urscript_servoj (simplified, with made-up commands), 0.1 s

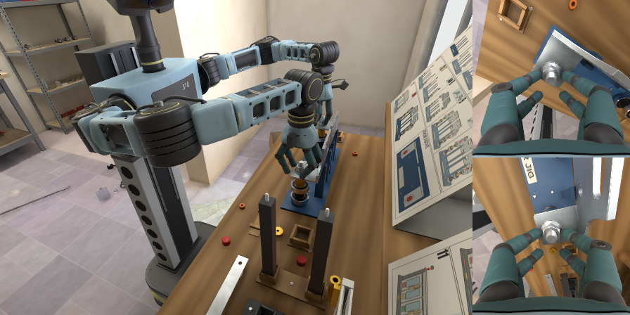R joints 102 17 -96 82 -78 89 -103, 494 -25 143, 0 0 -100, 98 -21 0, 28, tips 19 -22 131, 19 22 130, -19 21 130, -19 -21 130. L joints 101 59 -94 99 -84 95 -19, 484 283 144, 0 0 -100, 51 -86 -1, 29, tips 18 23 131, 19 -23 131, -19 -22 131, -19 21 131. Torso joints 619. Base. Camera 616 -557 543, -42 73 -55, 89 44 -10
right: servoj([1.7816, 0.2935, -1.6700, 1.4311, -1.3676, 1.5601, -1.8030])
right: rq_move(191)
right: set_thumb([0.019, -0.022, 0.131])
right: set_index([0.019, 0.022, 0.130])
right: set_middle([-0.019, 0.021, 0.130])
right: set_ring([-0.019, -0.021, 0.130])
left: servoj([1.7648, 1.0285, -1.6374, 1.7332, -1.4604, 1.6559, -0.3301])
left: rq_move(188)
left: set_thumb([0.018, 0.023, 0.131])
left: set_index([0.019, -0.023, 0.131])
left: set_middle([-0.019, -0.022, 0.131])
left: set_ring([-0.019, 0.021, 0.131])
set_torso([0.619])
set_base([0.000, 0.000, 0.0000])

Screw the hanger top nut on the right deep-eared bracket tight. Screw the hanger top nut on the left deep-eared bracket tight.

right: servoj([1.7738, 0.2906, -1.6615, 1.4164, -1.3786, 1.5683, -1.9889])
right: set_index([0.019, 0.022, 0.131])
right: set_middle([-0.019, 0.022, 0.130])
right: set_ring([-0.019, -0.022, 0.131])
left: servoj([1.7819, 1.0179, -1.6603, 1.7257, -1.4497, 1.6463, -0.1542])
left: rq_move(189)
left: set_thumb([0.018, 0.023, 0.130])
left: set_index([0.019, -0.022, 0.131])
left: set_middle([-0.019, -0.023, 0.131])
left: set_ring([-0.019, 0.023, 0.131])
set_base([0.000, 0.000, -0.0001])
